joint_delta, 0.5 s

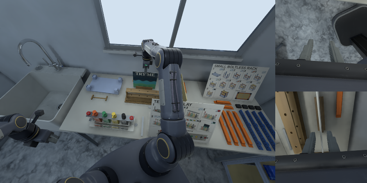R joints 6 51 -15 52 -8 73 -72, 612 -370 218, 0 0 -100, 86 -52 0, 26. L joints 34 11 21 120 -32 49 -23, 350 318 214, 0 0 -100, -50 -86 0, 36. Torso joints 592. Base. Head -25 52. Camera 41 -31 798, 56 -26 -79, -42 -91 0

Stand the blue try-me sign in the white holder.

R511520503522500457502500 E501500
